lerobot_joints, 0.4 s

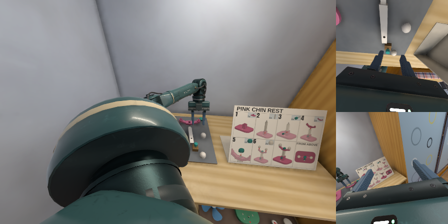R joints 16 40 18 144 -117 65 11, 429 -226 460, 86 51 -7, 51 -86 -3, 110. L joints 37 61 -23 61 -97 106 45, 417 513 142, -12 -39 -91, 85 -52 11, 46. Torso joints 423. Base. Head 68 36. Camera 62 81 606, 30 75 -59, 93 -37 0
{"right_j1.pos": 15.6, "right_j2.pos": 39.8, "right_j3.pos": 18.5, "right_j4.pos": 143.8, "right_j5.pos": -117.3, "right_j6.pos": 65.1, "right_j7.pos": 11.0, "right_grip.pos": 100, "left_j1.pos": 36.8, "left_j2.pos": 61.3, "left_j3.pos": -22.9, "left_j4.pos": 60.5, "left_j5.pos": -97.2, "left_j6.pos": 106.0, "left_j7.pos": 45.3, "left_grip.pos": 42, "t1.pos": 423.2, "forward.pos": 0.0, "left.pos": 0.0, "turn_left.pos": 0.0, "pan.pos": 68.3, "tilt.pos": 36.3}

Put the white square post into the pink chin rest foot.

{"right_j1.pos": 15.4, "right_j2.pos": 39.7, "right_j3.pos": 18.5, "right_j4.pos": 143.9, "right_j5.pos": -117.3, "right_j6.pos": 65.0, "right_j7.pos": 10.8, "right_grip.pos": 100, "left_j1.pos": 45.4, "left_j2.pos": 59.8, "left_j3.pos": -27.9, "left_j4.pos": 46.4, "left_j5.pos": -102.9, "left_j6.pos": 109.0, "left_j7.pos": 43.0, "left_grip.pos": 42, "t1.pos": 423.9, "forward.pos": -0.1, "left.pos": 0.0, "turn_left.pos": 0.0, "pan.pos": 68.3, "tilt.pos": 36.3}
